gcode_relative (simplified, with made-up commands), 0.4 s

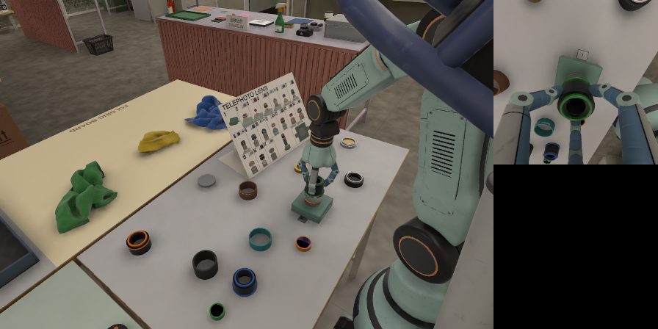R 290 -136 104, 0 0 -100, -96 26 0, 45, tips 0 -30 146, 27 15 146, -27 15 146. Base. Camera 38 500 701, 49 -62 -62, -80 -60 -4

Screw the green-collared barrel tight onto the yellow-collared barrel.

G91 G1 X0.0 Y0.0 Z0.0 A-0.1 B-0.1 C0.8 S45.9
M100 (thumb) 0.0 -20.1 6.8
M100 (index) 26.4 14.0 11.7
M100 (middle) -24.1 12.8 10.6
